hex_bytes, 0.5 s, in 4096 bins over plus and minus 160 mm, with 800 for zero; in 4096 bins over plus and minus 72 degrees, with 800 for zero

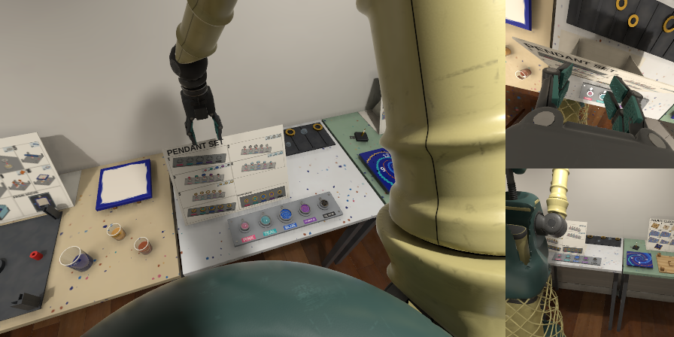R -147 502 544, 1 100 0, 96 -1 29, 66. Base. Head -16 51. Camera 1639, 0 78 63, 100 0 0

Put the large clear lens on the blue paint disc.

D1467D94680080080069F800800800800800
